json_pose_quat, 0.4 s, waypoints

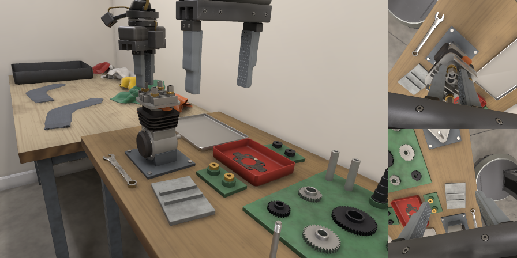R 444 -298 267, 0 0 -100, -100 -6 0, 76. L 454 20 203, 0 0 -100, 85 52 0, 21. Base. Camera 235 -590 339, 47 80 -37, 87 -49 3
{"right": {"position": [0.444, -0.298, 0.267], "rotation": [0.000, -0.728, 0.686, 0.000], "gripper": 0.076}, "left": {"position": [0.454, 0.020, 0.203], "rotation": [0.001, 0.489, 0.872, 0.000], "gripper": 0.021}, "base": [0.000, 0.000, 0.000]}

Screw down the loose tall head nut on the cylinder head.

{"right": {"position": [0.444, -0.298, 0.266], "rotation": [0.000, -0.727, 0.686, 0.000]}, "left": {"rotation": [0.001, 0.487, 0.873, 0.000], "gripper": 0.000}}
